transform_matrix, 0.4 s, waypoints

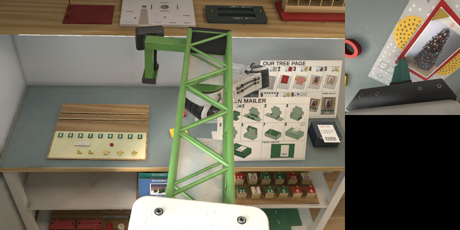R 834 -36 826, -1 0 -100, 81 -58 0, 0. Base. Camera -715 33 2225, 72 5 -69, 10 -99 3
matrix: 0.583 0.812 -0.006 0.834 0.812 -0.583 0.000 -0.036 -0.004 -0.004 -1.000 0.826; gripper: 0.000
base: 0.000 0.000 0.000

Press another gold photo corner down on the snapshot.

matrix: 0.583 0.813 -0.004 0.834 0.813 -0.583 -0.001 -0.036 -0.004 -0.003 -1.000 0.822
